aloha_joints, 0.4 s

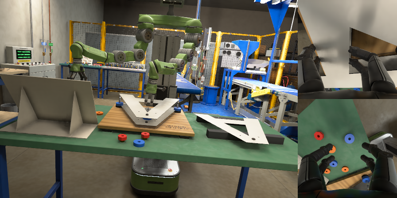R joints 54 20 50 34 133 131 -72, 395 -634 159, 0 0 -100, -87 49 0, 73, tips 18 -44 147, 18 45 147, -18 44 146, -18 -44 146. L joints -31 41 9 44 145 128 -15, 520 -125 93, -21 -9 -97, 98 -5 -20, 67, tips 18 0 138, 18 -83 142, -18 -81 143, -18 0 140. Torso joints 830. Base. Camera 1769 -138 402, -98 1 -21, -1 100 8
[-0.548, 0.722, 0.158, 0.774, 2.539, 2.225, -0.263, 0.53, 0.018, 0.000, 0.138, 0.018, -0.083, 0.142, -0.018, -0.081, 0.143, -0.018, 0.000, 0.140, 0.951, 0.351, 0.865, 0.602, 2.317, 2.282, -1.262, 0.58, 0.018, -0.044, 0.147, 0.018, 0.045, 0.147, -0.018, 0.044, 0.146, -0.018, -0.044, 0.146, 0.830, 0.000, 0.000, 0.000]

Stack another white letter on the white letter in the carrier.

[-0.554, 0.691, 0.162, 0.805, 2.542, 2.204, -0.245, 0.41, 0.018, -0.014, 0.127, 0.018, -0.067, 0.148, -0.018, -0.065, 0.150, -0.018, -0.008, 0.135, 0.953, 0.346, 0.869, 0.604, 2.316, 2.284, -1.265, 0.58, 0.018, -0.044, 0.147, 0.018, 0.044, 0.147, -0.018, 0.045, 0.146, -0.018, -0.044, 0.146, 0.831, 0.000, 0.000, 0.000]
